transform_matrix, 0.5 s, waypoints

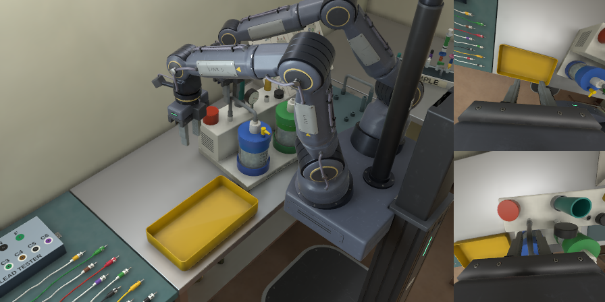R 476 91 241, 0 0 -100, -10 -100 0, 27. L 350 378 324, -1 0 -100, 17 -99 0, 39. Base. Camera -383 999 1121, 52 -54 -66, -72 -70 0
right matrix: 0.995 -0.099 0.000 0.476 -0.099 -0.995 0.003 0.091 -0.001 -0.003 -1.000 0.241; gripper: 0.027
left matrix: 0.985 0.171 -0.007 0.350 0.171 -0.985 -0.003 0.378 -0.007 0.002 -1.000 0.324; gripper: 0.039
base: 0.000 0.000 0.000

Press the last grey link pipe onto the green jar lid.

right matrix: 0.996 -0.090 -0.001 0.473 -0.090 -0.996 -0.005 0.073 0.000 0.005 -1.000 0.287
left matrix: 0.985 0.171 -0.006 0.350 0.171 -0.985 -0.002 0.377 -0.007 0.001 -1.000 0.324
